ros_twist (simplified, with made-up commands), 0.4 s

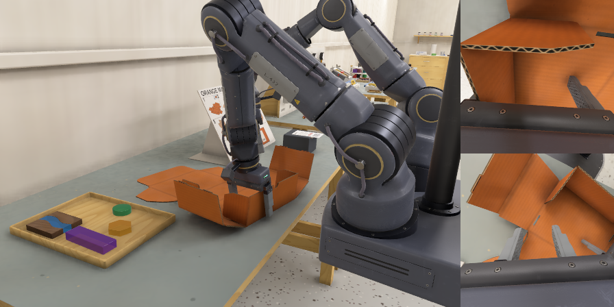R 481 -112 130, -29 -3 -96, -56 81 15, 46. L 397 55 18, -4 -21 -98, 100 -4 -3, 99. Base. Camera -119 885 462, 56 -78 -29, -81 -59 2

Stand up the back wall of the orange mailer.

right_twist: {linear: {x: 0.133, y: 0.000, z: -0.007}, angular: {x: -0.36, y: 0.36, z: -1.06}}
right_gripper: {position: 0.046}
left_twist: {linear: {x: 0.000, y: 0.000, z: 0.000}, angular: {x: 0.00, y: 0.00, z: 0.00}}
left_gripper: {position: 0.100}
cmd_vel: {linear: {x: 0.000, y: 0.000}, angular: {z: 0.000}}
